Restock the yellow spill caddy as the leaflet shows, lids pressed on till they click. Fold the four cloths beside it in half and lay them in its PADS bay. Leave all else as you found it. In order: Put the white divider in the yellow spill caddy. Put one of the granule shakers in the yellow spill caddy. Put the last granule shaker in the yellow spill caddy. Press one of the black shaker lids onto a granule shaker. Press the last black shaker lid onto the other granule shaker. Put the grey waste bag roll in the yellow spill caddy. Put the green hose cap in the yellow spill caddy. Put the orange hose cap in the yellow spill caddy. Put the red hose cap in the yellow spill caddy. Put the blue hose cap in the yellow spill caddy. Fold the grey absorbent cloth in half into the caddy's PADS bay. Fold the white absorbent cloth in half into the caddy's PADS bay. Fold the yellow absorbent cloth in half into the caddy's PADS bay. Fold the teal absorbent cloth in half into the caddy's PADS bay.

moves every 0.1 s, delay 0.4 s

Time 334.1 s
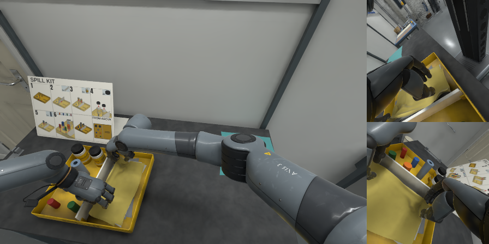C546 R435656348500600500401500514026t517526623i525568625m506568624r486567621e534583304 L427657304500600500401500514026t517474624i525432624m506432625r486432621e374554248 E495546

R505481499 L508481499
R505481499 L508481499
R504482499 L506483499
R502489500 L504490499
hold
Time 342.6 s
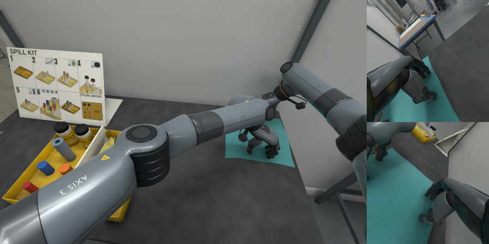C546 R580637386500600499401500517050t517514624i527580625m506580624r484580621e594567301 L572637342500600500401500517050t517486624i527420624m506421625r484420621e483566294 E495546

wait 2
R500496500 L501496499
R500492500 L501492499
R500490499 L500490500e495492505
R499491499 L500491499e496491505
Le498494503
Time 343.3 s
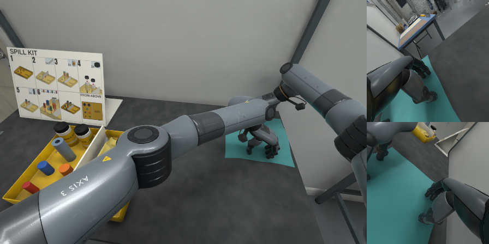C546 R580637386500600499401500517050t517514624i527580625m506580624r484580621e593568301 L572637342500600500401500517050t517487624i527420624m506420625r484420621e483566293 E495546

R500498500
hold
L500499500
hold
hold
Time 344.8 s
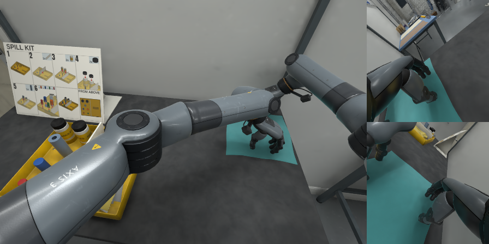C546 R580628386500600499401500517050t517514624i527580625m506580624r484580621e597563299 L572627342500600500401500517050t517487624i527420624m506420625r484420621e479560297 E495546

Re503513499 Le496510503
Re503512499 Le496509503
Re502511499 Le497509502
R500500499e502510499 Le498508502
Re501508500 L500500499e498507501
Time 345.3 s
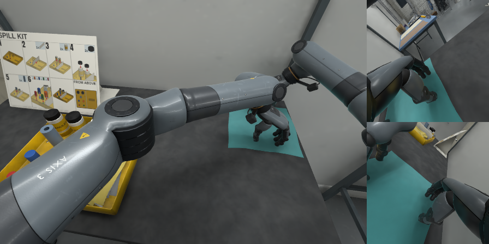C546 R580616386500600499401500517050t517514624i527580625m506580624r484580621e600558298 L572616342500600500401500517050t517487624i527420624m506420625r484420621e476554300 E495546

R499501499e501507500 Le498507501
Re501504500
hold
hold
hold
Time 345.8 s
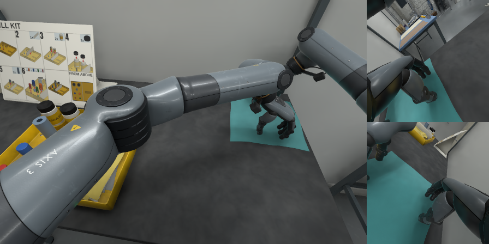C546 R580608386500600499401500517050t517514624i527580625m506580624r484580621e601556298 L572607342500600500401500517050t517487624i527420624m506420625r484420621e475550301 E495546

R500501500
hold
hold
R500501500 L500502500
R500503500 L500505500
R500506500 L500507500
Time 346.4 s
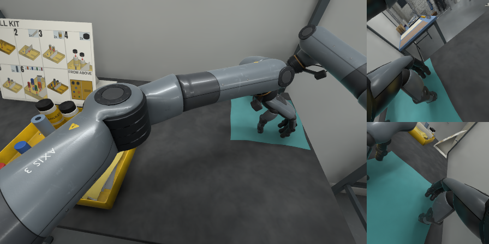C546 R580606386500600499401500517050t517514624i527580625m506580624r484580621e602555298 L572606342500600500401500517050t517487624i527420624m506420625r484420621e474550301 E495546

R500507500 L500507500
R500507500 L499507500
R499505499 L499507500
R499504499 L500507500
R500503500 L500505499
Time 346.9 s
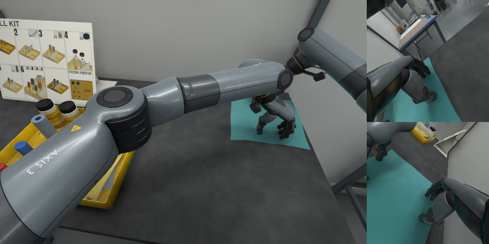C546 R580608386500600499401500517050t517514624i527580625m506580624r484580621e601556298 L572608342500600500401500517050t517487624i527420624m506420625r484420621e475551301 E495546

R501503501
R500504501
R500504500 L500503500
hold
Rt499500499
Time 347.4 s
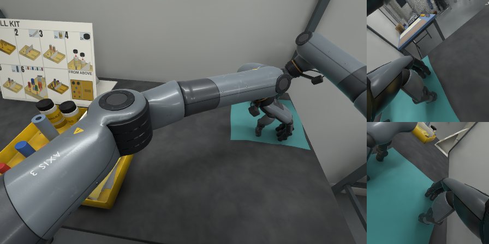C546 R580611386500600499401500517050t517514624i527580625m506580624r484580621e601557298 L572610342500600500401500517050t516487623i527420624m506420625r484420621e475552301 E495546

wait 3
Rt500505500i500495500m500496500r500495500 Lt500495500i500504500m500504500r500504500
R500504501m500495500 L501503500i500505500m500505500r500505500
Rr500495500 Lr500505500
Rt500505500i500495500m500495500r500495500 Lt500499500i500505500m500505500r500505500
Rt500505500i500495500m500495500r500494500 Lm500505500r500505500
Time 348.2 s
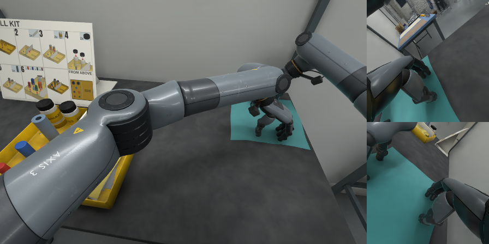C546 R580611386500600500401500517050t517513623i527580625m506580624r484580621e601557298 L572610342500600500401500517050t517487623i527420624m506420625r484420621e475552301 E495546

Rm500495500r501494500 Li500504500m500505500r500505500
Rt500501500i499494499m500495500r501494500 Li500505500m500505500r500505500
Rm500495500r501494500 Lm500506500r500505500
Ri499494500m500495500r501494500 Li500505500r500505500
R501503500i500496500m500495500r501494500 Li500505500m500501499r500505500
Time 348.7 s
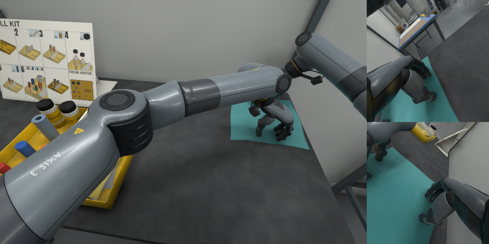C545 R580611386500600500401500517044t517514623i526578625m506572624r485571621e601557298 L572610342500600500401500517045t516486624i526426625m506424625r485428621e475552301 E495546

Ri500496500m500495500r501494500 Li500505500r500505500
Ri499494500m500495500r501494500 Li499505500r500505500
R500504501m500495500r501494500 Lt501497500i500502499r500499500
Ri499494500m500495500r501494499 Lt501490499i500506498m500503500
Ri500499499m500495500r501494499 Lt501484498i499509497m500505499
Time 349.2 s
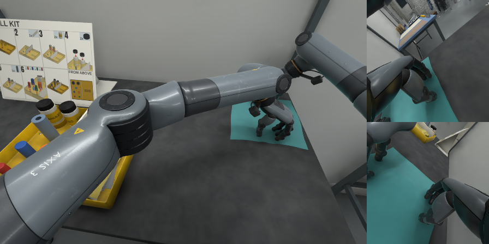C546 R580611386500600500401500517037t517515623i526572625m506564624r486562621e601557298 L573610342501600500401501517041t516486624i526431625m506427625r486436621e475552301 E495546

R502504500500500500500m500495500r501494500 Lt501482497i499510497m500505499
Rm500495500 Lt501484497i499508498m500504499r500501500
Rm500495500r500496500 Lt501489498i500506500m500504500r500503500
Ri500501500m500495500 L501502500t501494499m500504500r500504500
Rm500494499 Lt500496499i500504500m500504500r500504500
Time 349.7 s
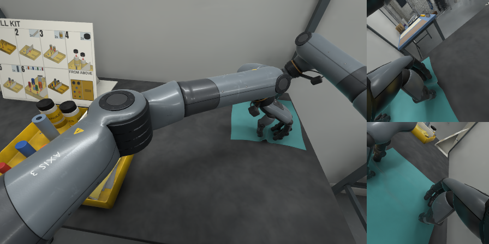C545 R580611386500600500401500517032t517514623i526569625m506556625r487552621e601557298 L572611342500600500401500517028t517478623i525437623m506430624r486436621e475552301 E495546

Rt500508500i500499500m500498499r499507500 L499503500t500496499i500505499m500505500r500504500
Rt500515498i500494499m500497498 Lt500496500i500505499r500504500
Rt501521497i499491498m500497498 L499503501t500496500i500505499m500504500
R499504501t501519496i499491498m500496498r500501500 Lt500495500i500505499m500504500r500503500
Rt501515497i499494499m500496499r500498500 Lt500495499i500505499m500504500r500503500
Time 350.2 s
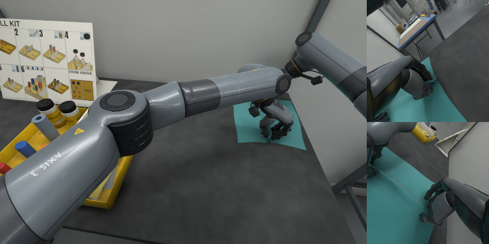C546 R580611386500600500401500517028t517515623i526570624m506550625r487548621e602557298 L572611342501600500401501517008t518464620i524444623m506436623r486440621e475552301 E495546

R497503501t501510498i500495500m500496500r500496500 Lt501494499i500506499m500504500r500503500
R498502501 Lt501494498i499507498m500504499r500503500
Rt501508498i500496499m500497499r500496500 L498504501t501493498i499508498m500504499r500503500
Rt501509498i500496499r500497500 Lt501492497m500504499r500503500
Rt501510498i500496499r500497500
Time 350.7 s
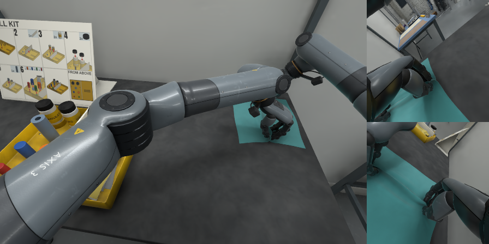C546 R580611386500600500401500517002t517534621i525560622m506546623r487553621e601557298 L572611342501600500401501517002t517462621i524447623m506440623r487445621e475552301 E495546

Ri500496499 L498504501t501491497i499509497r500502500
R499503501i500495499 Lm500502500r500502500
Rt501510497
R499503501t501512496i499493498 Lt502489496i499511496r500502499
Rt501515495i499492497m500496498 L498504501t502486495i499512495m500503499
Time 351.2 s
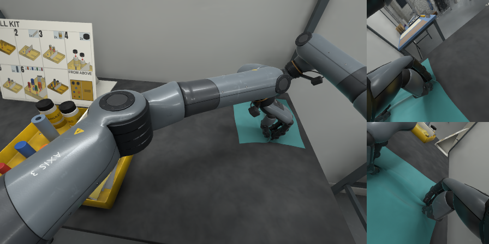C545 R580611386500600500401500517001t518534622i525558623m506545623r487548621e601557298 L572611342501600500401501517000t517462621i524447624m506445623r487449621e475553301 E495546

R499502501 L498503501t502485495i499513495
Rt501514495 L498502501m500503499r500501500
Ri500495498 Li499514495m500504499r500501500
Lt502484495
R499501500 L498502501t502484494r500501500
Li499515494m500504498
L499502501t502483493m500505498
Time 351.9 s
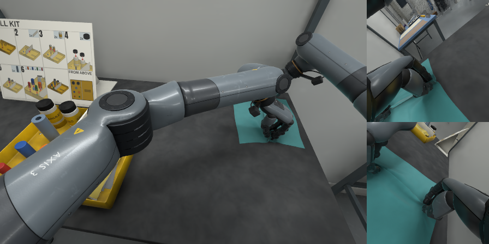C546 R580611386500600500401500517000t518537622i524554622m506545624r487548621e601557298 L572610342501600500401501517000t517461622i524448625m506446623r487451621e475552301 E495546

L499501501
hold
Lt503482493i499515494
hold
Lm500505498
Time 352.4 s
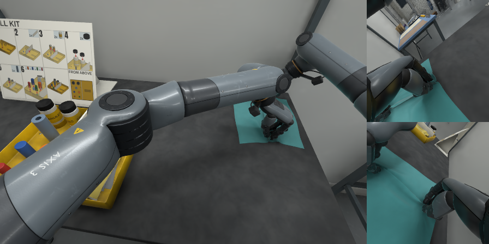C546 R580611386500600500401500517000t518537622i524554622m506546624r487548621e601557298 L572610342501600500401501517000t516462622i524448625m506448624r487452621e475552301 E495546

Li499515494
hold
R499500500 L499500500t503481493
R499499500 L500499500
R500497500 L500498500i499515494m500505498e501494500
R500496500 L500496500e501490500
R500494500 L500495500e501491500
R500494500 L500495500i499516493e502494500
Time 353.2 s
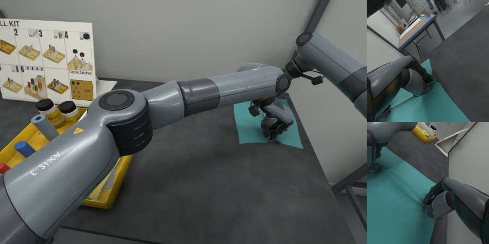C546 R580611386500600500401500517000t518538622i524554622m506546624r487548621e601557298 L572610342500600500401500517000t516462623i524449625m506448624r487452621e475552301 E495546

R500493499 L500494500e501494500
R500494499 L500493500e501493500
R500492500 L500492500e500493500
R499493499 L500494500e501496500
R499493499 L500494501
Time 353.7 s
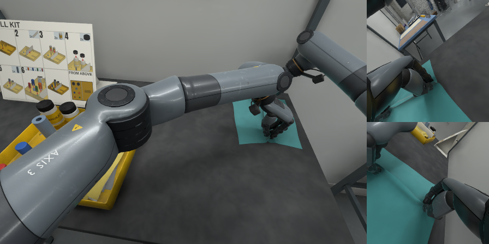C546 R580609386500600500401500517000t518540621i524555623m506543622r487548621e601556298 L572609342500600500401500517000t516462623i524449625m506449624r487452621e475549301 E495546

R499495499 L500494500
L500496500
R500499500
hold
hold
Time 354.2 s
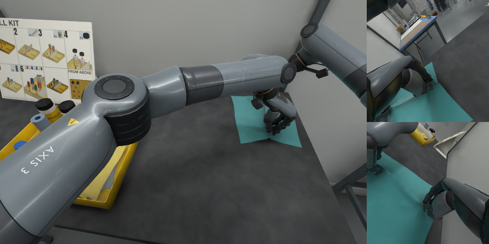C546 R580605385500600500401500517000t518540621i524555623m506543622r487548621e602555297 L572604342500600500401500517000t516462623i524449625m506448624r487452621e476545301 E495546

hold
R500499500
R500497500e499497501 L499497500e500497500
R500493499e500492500 L499492500e501493500
R500488499e500487500 L500487500e501488499
R499483499e499483500 L500484499e501484500
R499479500e499479501 L500480499e500479500
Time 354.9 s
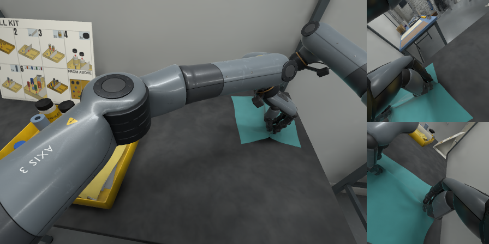C546 R580604385500600500401500517000t518540621i524555623m506543623r487548621e602555297 L572604342500600500401500517000t516462623i524449625m506448624r487452621e476545301 E495546

R500476500e499476501 L500476500e500476500
R500472500e500475500 L499472500e500474500
R500475499e500479500 L499475500e499478500
R500477499e500480500 L500477499e500480500
R500478500e499479500 L500478499e501479500
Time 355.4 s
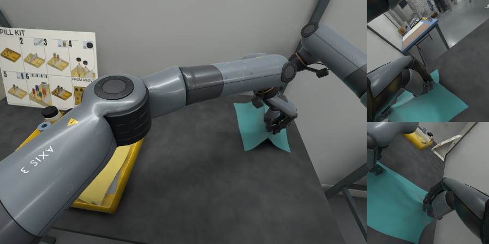C546 R580604385499600500401500517000t518540621i524555623m506543623r487548621e602556297 L572604342500600500401500517000t516462623i524449625m506448624r487452621e476547301 E495546

R500479500e499479501 L500479500e501479500
R500479500e500478500 L500479500e501479500
R500482500e500481500 L500482500e501481500
R500481499e500481500 L499481500e500481500
R499481499e500480500 L500481500e500481500
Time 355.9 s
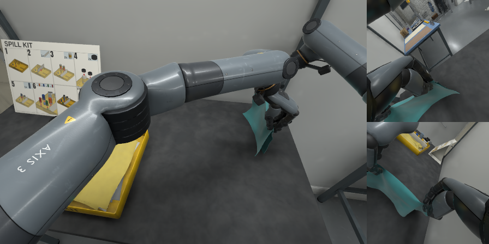C546 R580602385500600500401500517000t518540621i524555623m506543623r487548621e602555297 L572602342500600500401500517000t516462623i524449625m506448624r487452621e475545301 E495546

R499479500e499479500 L500479500e500480500
R500477500e499478501 L500477499e500478500
R500477500e499478500 L499477499e500477500
R500479499e500479500 L499479500e500478500
R500478499e500478500 L500479500e501479500
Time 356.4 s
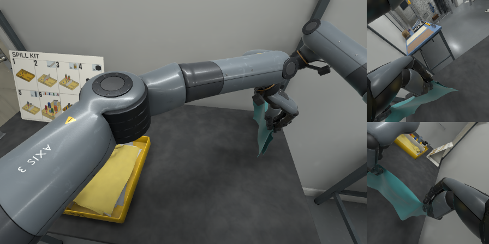C546 R580602385500600499401500517000t518540621i524555623m506543623r487548621e603555297 L572602343500600500401500517000t516462623i524449625m506448624r487452621e475545301 E495546

R500478500e500478501 L500478500e501478500
R500481500e499481501 L500481499e500481500
R500481500e499481500 L500481500e500482500
R499478500e500479500 L500478500e501479500
R499480499e500480500 L499480500e500480500
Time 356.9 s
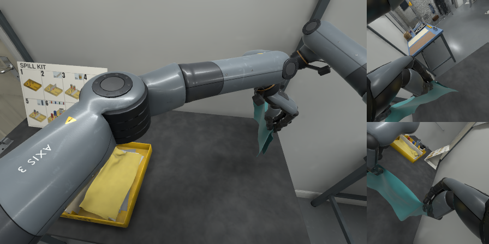C546 R580602385500600500401500517000t518540621i524555623m506543623r487548621e603555297 L572602342500600500401500517000t516462623i524449625m506448624r487452621e475545301 E495546

R500482499e500481500 L499482500e500481500
R500485500e499481501 L500485499e501482500
R500490500e499486501 L500489499e501487500
R500494500e499492501 L500494500e502493499
hold
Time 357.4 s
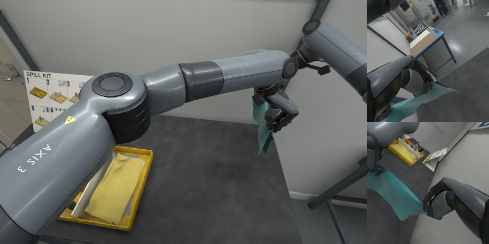C546 R580602385500600500401500517000t518540621i524555623m506543623r487548621e602555297 L572602343500600500401500517000t516462623i524449625m506448624r487452621e475545301 E495546

hold
hold
hold
hold
hold
